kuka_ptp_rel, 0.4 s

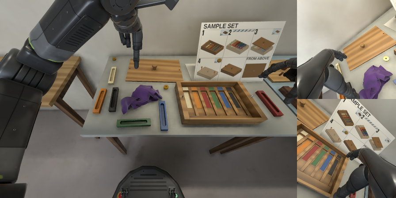R joints 45 106 -21 117 96 -62 22, 421 -439 190, 0 1 -100, 100 1 0, 96, tips 15 -12 123, 23 106 124, 6 106 125, -9 40 66, -21 39 60. L joints 101 18 -58 101 57 -112 66, 524 38 247, 0 0 -100, -100 0 0, 96, tips 15 12 123, 23 -106 124, 6 -106 125, -10 -40 66, -21 -38 60. Torso joints 175. Base. Head 0 43. Camera 161 -2 467, 60 0 -80, 0 -100 0

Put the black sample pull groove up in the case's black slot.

R: PTP_REL {A1 10.09, A2 -9.62, A3 -8.74, A4 -3.20, A5 2.32, A6 -2.99, A7 -9.02}
